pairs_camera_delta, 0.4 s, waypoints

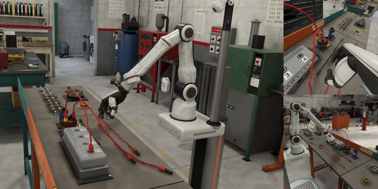R -214 145 1706, -23 96 -14, -64 -4 77, 17, tips 24 40 154, 24 93 156, 9 62 105, -14 58 93, -30 56 85. Base. Camera 1622, 6 -96 -26

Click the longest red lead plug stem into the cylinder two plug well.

position x=+89 y=+38 z=-62 rotation rx=+0.6 ry=+15.1 rz=-13.1 grip=-1 thumb thumb_x=+0 thumb_y=+0 thumb_z=+0 index index_x=+0 index_y=+0 index_z=+0 middle middle_x=+0 middle_y=+0 middle_z=+0 ring ring_x=+0 ring_y=+0 ring_z=+1 little little_x=+0 little_y=+0 little_z=-1 | base forward=+0 left=+0 turn_left=+0.0
